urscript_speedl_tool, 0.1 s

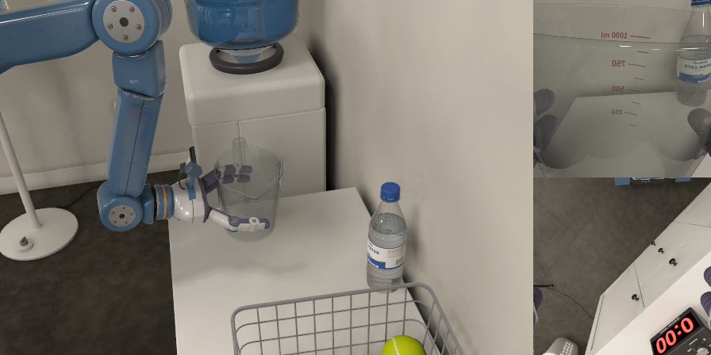R -417 371 255, 0 100 0, 58 0 82, 126, tips 0 -75 146, 12 74 147, -12 74 147. L -66 666 888, 93 22 30, 26 19 -95, 107, tips 0 63 146, 12 -61 146, -12 -60 147. Camera 814, -3 57 82, 100 6 0

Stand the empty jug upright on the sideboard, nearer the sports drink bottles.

speedl(in_tool([0.000, 0.000, 0.000, 0.00, 0.00, 0.00]), a=5) # right
rq_move(0) # right
set_thumb([0.000, 0.000, 0.000]) # right
set_index([0.000, 0.000, 0.000]) # right
set_middle([0.000, 0.000, 0.000]) # right
speedl(in_tool([-0.128, -0.034, 0.022, 0.06, 0.03, -0.50]), a=5) # left
rq_move(69) # left
set_thumb([0.000, 0.000, 0.000]) # left
set_index([0.000, 0.000, 0.000]) # left
set_middle([0.000, 0.000, 0.000]) # left
